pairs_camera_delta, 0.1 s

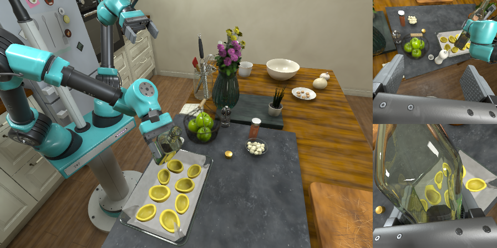R -57 78 607, 44 89 -8, -85 39 -37, 62. L -164 -347 779, 60 79 -13, -70 43 -57, 94. Camera 674, -5 -75 -66

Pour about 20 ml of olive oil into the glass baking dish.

R: position x=-43 y=-14 z=+31 rotation rx=+6.2 ry=-3.6 rz=+2.1 grip=-10 | L: position x=+0 y=+0 z=+0 rotation rx=+0.0 ry=+0.0 rz=-0.1
